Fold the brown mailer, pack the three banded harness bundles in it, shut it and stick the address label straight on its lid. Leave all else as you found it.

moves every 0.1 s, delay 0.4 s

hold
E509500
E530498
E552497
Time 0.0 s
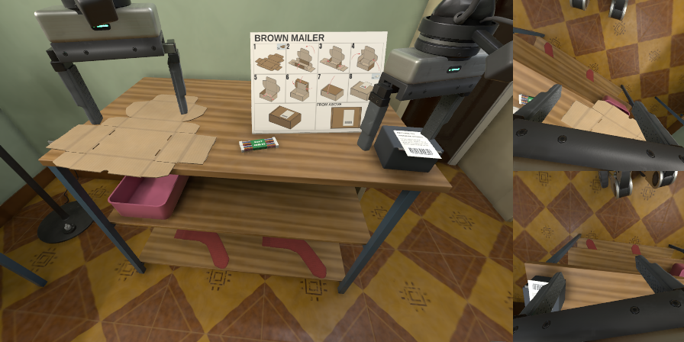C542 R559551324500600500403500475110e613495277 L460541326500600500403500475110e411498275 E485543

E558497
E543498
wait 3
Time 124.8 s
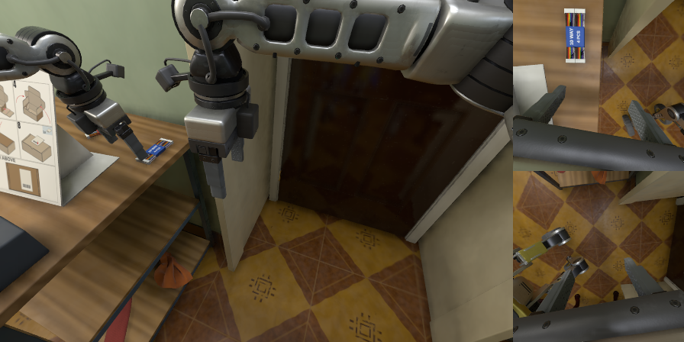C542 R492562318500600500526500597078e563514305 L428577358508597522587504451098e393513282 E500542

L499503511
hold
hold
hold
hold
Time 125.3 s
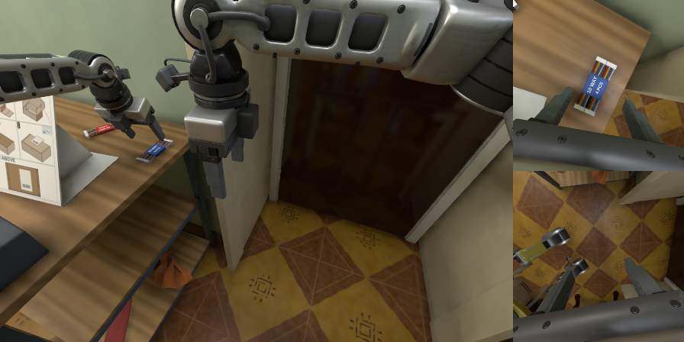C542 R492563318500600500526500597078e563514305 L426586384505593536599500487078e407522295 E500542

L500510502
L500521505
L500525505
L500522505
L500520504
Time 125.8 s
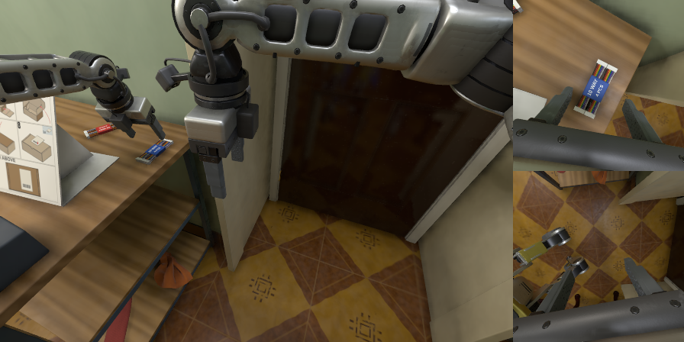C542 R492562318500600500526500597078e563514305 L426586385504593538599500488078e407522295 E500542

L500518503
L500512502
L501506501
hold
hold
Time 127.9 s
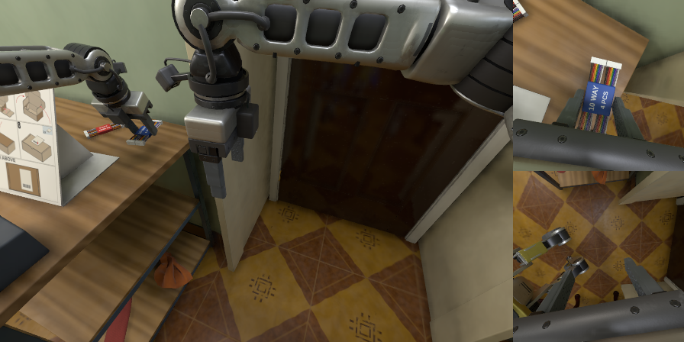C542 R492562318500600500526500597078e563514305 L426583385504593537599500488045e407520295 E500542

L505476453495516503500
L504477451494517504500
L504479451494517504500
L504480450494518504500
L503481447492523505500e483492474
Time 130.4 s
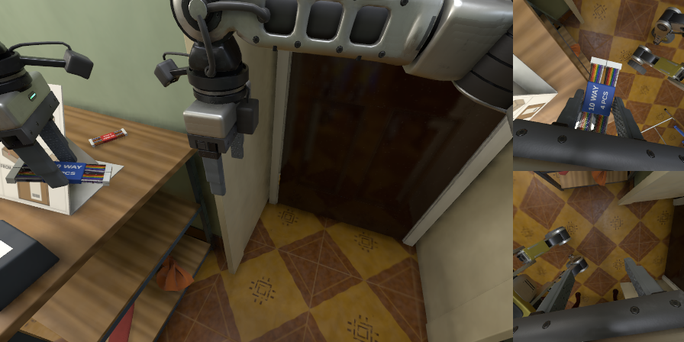C542 R492560318500600500526500597078e563514305 L429557314500600500534500406045e381510261 E500542

R500482500e500481500 L500481500e500480500
R500480500e500480500 L500480500e500480500
R500480500e500480500 L500480500e500480500
R500480500e500480500 L500480500e500480500
R500481500e500481500 L500481500e500481500
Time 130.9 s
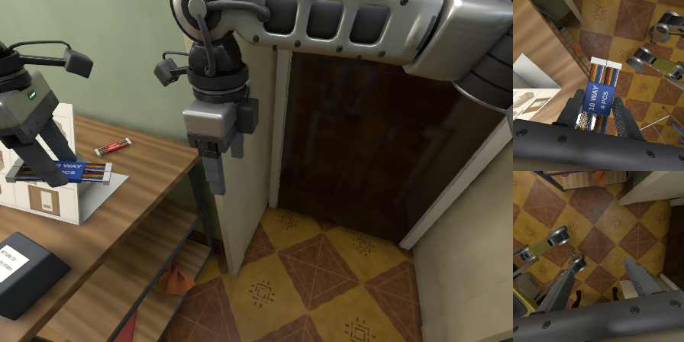C542 R492561318500600500526500597078e563513305 L429557314500600500534500406045e382509261 E500542

R500484500e500482500 L500483500e500482500
R500489500e500485501 L500488500e499484500
R500494500 Le499491500
R500499500
hold
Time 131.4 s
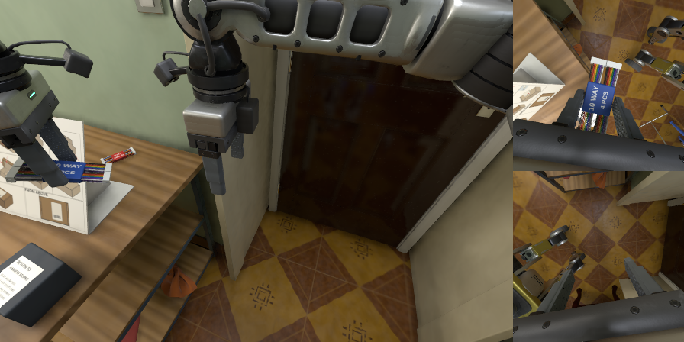C542 R492561318500600500526500597078e563514305 L429557314500600500534500406045e382510261 E500542

hold
hold
hold
B501500503
B502500508
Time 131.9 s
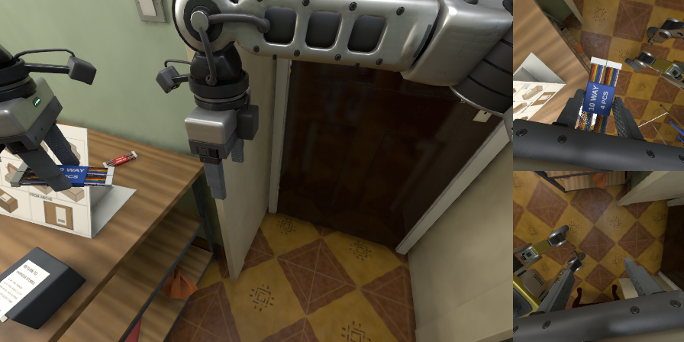C542 R492563318500600500526500597078e563514305 L429559314500600500534500406045e381510261 E500542

B503500515
B505500522
B507500528
L499500500 B509500534
R499500500 B510501539
B511501545
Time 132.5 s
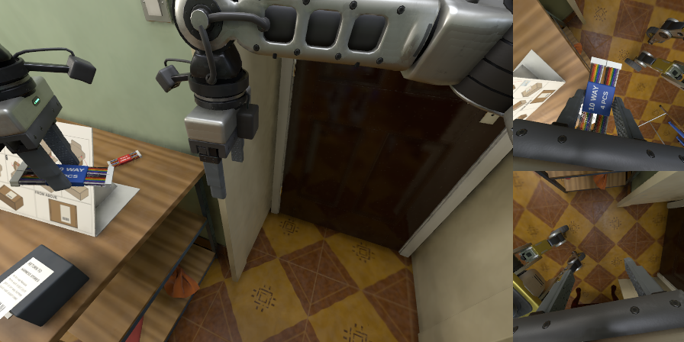C542 R492563318500600500526500597078e563514305 L429559314500600500534500406045e381510261 E500542

B512501551
B513500556
B514500560
B515501564
L499500499 B517501568
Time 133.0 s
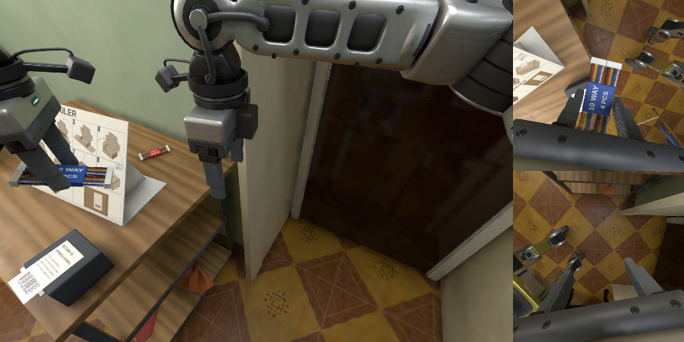C542 R492563318500600500526500597078e563514305 L429559314500600500534500406045e381510261 E500542

R499500500 B518501572
B518501575
B518502578
B519502580
B520502582
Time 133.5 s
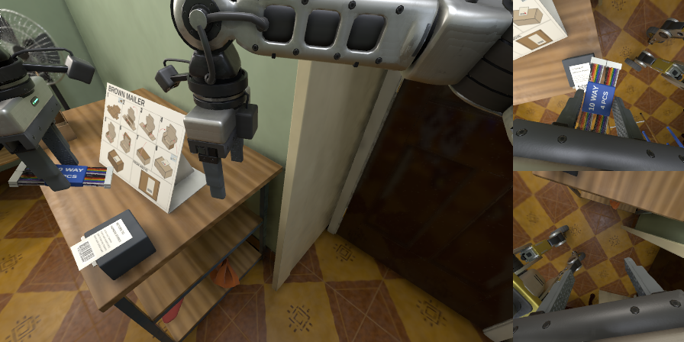C542 R492563318500600500526500597078e563514305 L429559314500600500534500406045e381510260 E500542

B520501583
B520501583
B520501583
B520502583
B520502582
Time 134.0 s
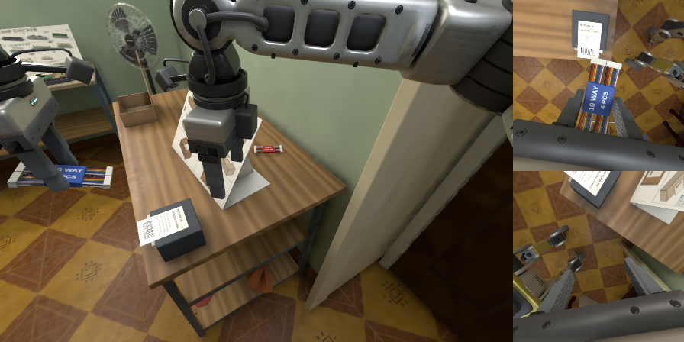C542 R491563318500600500526500597078e562514305 L429559314500600500534500406045e381510260 E500542

B519502581
B519501579
B518501576
B518501574
B517501571
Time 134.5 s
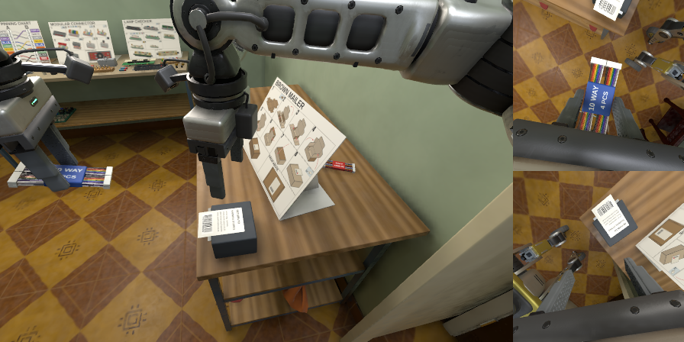C542 R491563318500600500526500597078e562514305 L429559314500600500534500406045e381510260 E500542

B516501567
B515501562
B514501558
B513501553
B512500548
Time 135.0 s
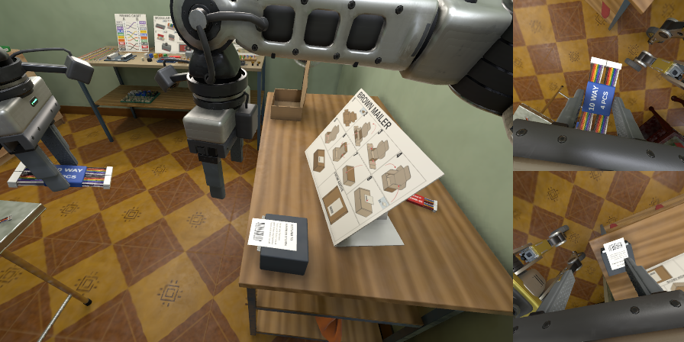C542 R491563318500600500526500597078e560514308 L429559314500600500534500406045e380510258 E500542

L501500500 B510500543
L501499500500500501500 B508500537
B507501531
L500500500 B506500525
R501500500 B505500519
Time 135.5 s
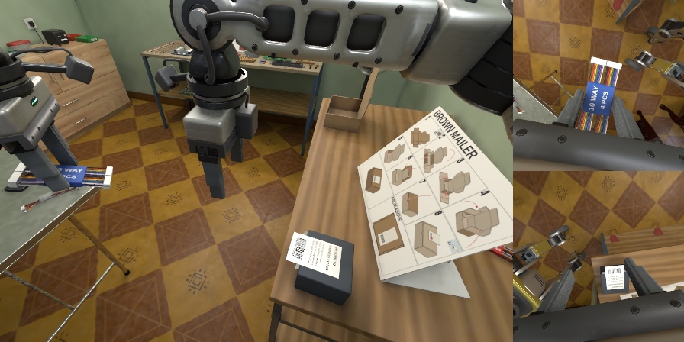C542 R492563318500600500526500597078e563514305 L429559314500600500534500406045e381510260 E500542

L501500501 B503500512
B502500506
hold
L501500500
hold
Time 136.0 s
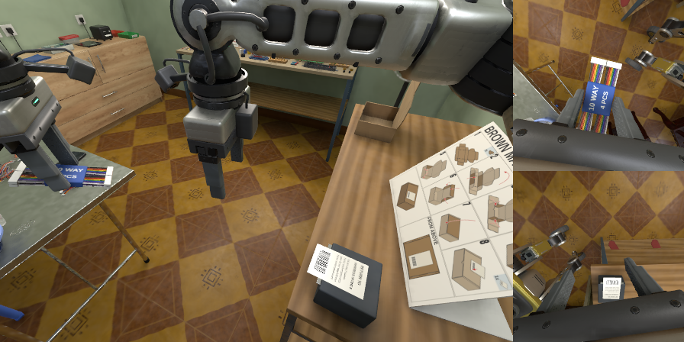C542 R492563317500600500526500597078e563514305 L429559314500600500534500406045e381510261 E500542

hold
hold
E497500
E479500
E449500
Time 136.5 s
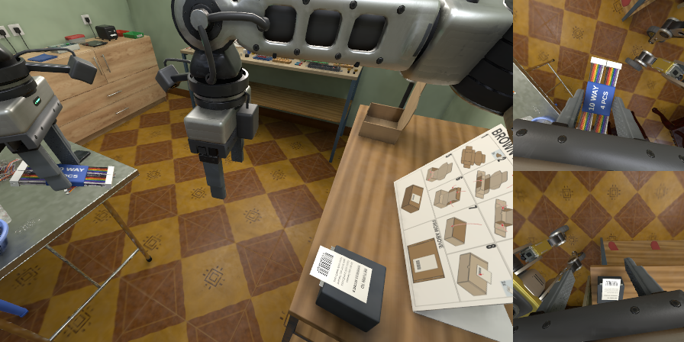C542 R492563318500600500526500597078e563514305 L429559314500600500534500406045e381510261 E500542

E415500
E386500
E367500
E362500
E372500
E394500
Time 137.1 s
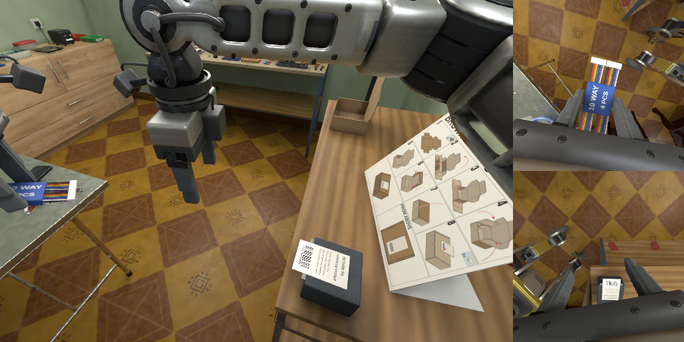C542 R476563314500600500508500600078e549514315 L416559300500600500551500414045e378510239 E490542

E428500
hold
hold
hold
hold
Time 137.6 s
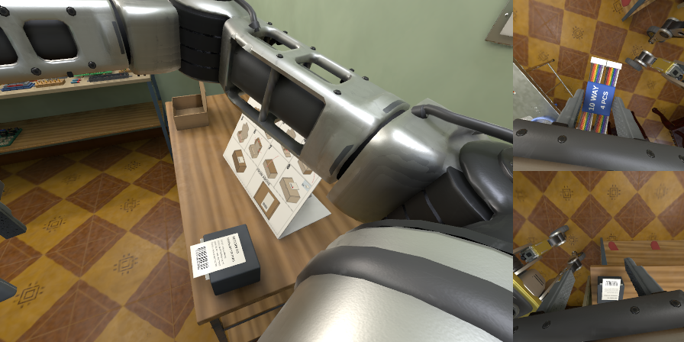C542 R429563278500600500442500582078e484514325 L391559228500600500594500466045e402510157 E450542

hold
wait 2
R513497519500502500500
R525495539500503500500
R530494547500504500500
R530494546500504500500
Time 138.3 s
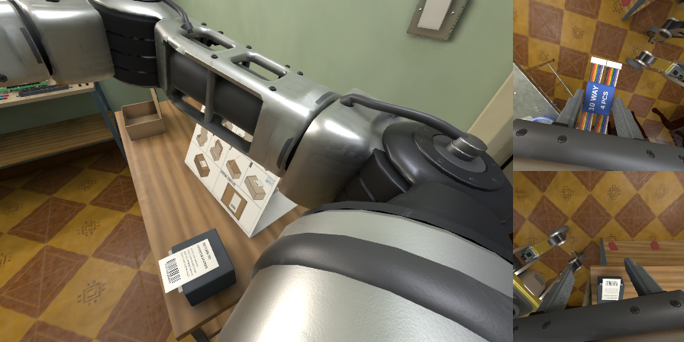C542 R423563268500600500432500573078e471514321 L393559213500600500598500479045e412510144 E442542

R529494545500504499500
R529494546500504499500
R529494546500504500500
R530494546500504500500
R530494545501503499500
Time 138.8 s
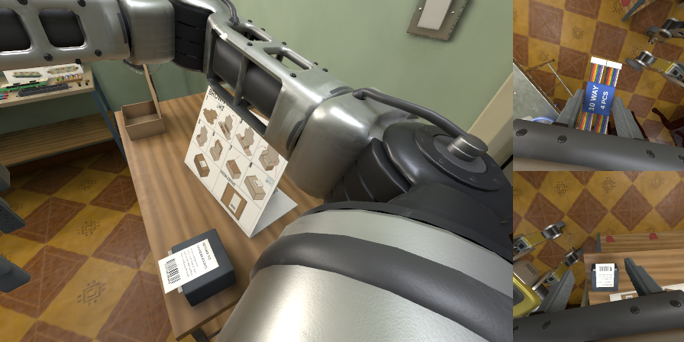C542 R433560283499600500435500576078e486514336 L393559213500600500598500479045e412510144 E442542

R529494545501503499500e545502512
R529494545500504499500
R529493545500504499500
R529494546501504500500
R529494546501504500500
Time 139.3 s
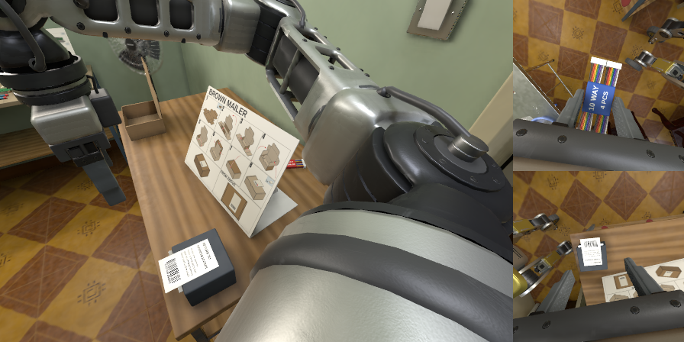C542 R450557309499600499441500581078e511517350 L393559213500600500598500479045e412510144 E442542

R529494545500504499500
R528494545500504499500
R528494545501504500500
R529494545501504500500
R529494545500504500500
